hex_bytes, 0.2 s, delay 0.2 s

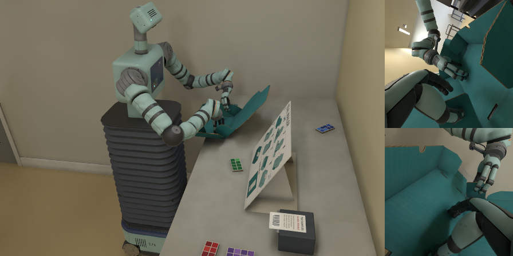R 75 909 1574, 1 100 1, 41 -1 91, 75, tips 13 -5 104, 18 83 105, 4 82 104. L 143 856 1702, 25 88 -39, 36 29 89, 39, tips 13 -15 104, 18 -64 105, 4 -67 105. Base. Camera 922, -3 49 87, 100 7 0

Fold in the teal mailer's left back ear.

80080080080080080014180080080080080080080080080080A82981E69B7A9827D127FF7CF7F68008367F780082A804800800800
